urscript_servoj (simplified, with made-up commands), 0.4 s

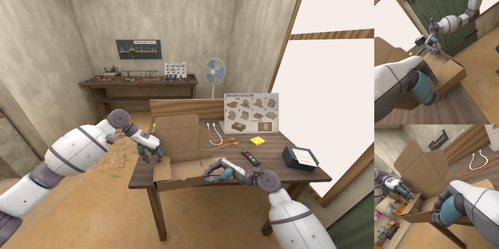R joints 33 26 -7 110 82 -60 25, 636 -93 877, -18 91 -37, 98 19 -1, 0, tips 21 44 153, 29 62 153, 5 64 154. L joints 75 43 -41 96 92 -84 -51, 703 169 915, 0 -4 -100, 1 100 -4, 16, tips 21 -33 154, 23 -84 155, 9 -54 93. Torso joints 437. Base. Head 0 31. Camera 225 0 1414, 85 0 -52, 0 -100 0
right: servoj([0.5764, 0.4620, -0.1142, 1.9281, 1.4271, -1.0389, 0.4437])
right: rq_move(255)
right: set_thumb([0.021, 0.044, 0.153])
right: set_index([0.029, 0.062, 0.153])
right: set_middle([0.005, 0.064, 0.154])
left: servoj([1.3122, 0.7419, -0.7189, 1.6833, 1.6066, -1.4643, -0.8885])
left: rq_move(220)
left: set_thumb([0.021, -0.033, 0.154])
left: set_index([0.023, -0.084, 0.155])
left: set_middle([0.009, -0.054, 0.093])
set_torso([0.437])
set_base([0.000, 0.000, 0.0000])
set_head([-0.0001, 0.5495])

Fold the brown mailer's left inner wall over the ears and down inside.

right: servoj([0.5791, 0.4618, -0.1151, 1.9257, 1.4265, -1.0396, 0.4452])
right: set_thumb([0.024, 0.067, 0.144])
right: set_index([0.029, 0.050, 0.147])
right: set_middle([0.007, 0.054, 0.149])
left: servoj([1.3096, 0.7423, -0.7213, 1.6803, 1.6040, -1.4642, -0.8918])
left: rq_move(219)
left: set_thumb([0.021, -0.033, 0.153])
left: set_index([0.022, -0.085, 0.155])
set_base([0.000, 0.000, 0.0001])
